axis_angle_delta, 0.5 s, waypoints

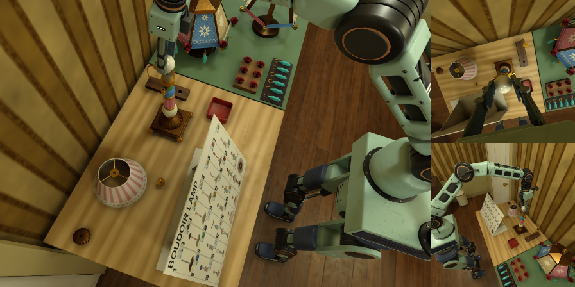R 676 -93 347, 11 1 -99, 0 -100 0, 43. Base. Camera 457 373 929, 3 -43 -90, -95 -30 11

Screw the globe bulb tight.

position: 0.0 0.0 -0.2; rotation: -0.31 0.95 -0.03 1.1; gripper: 5.4
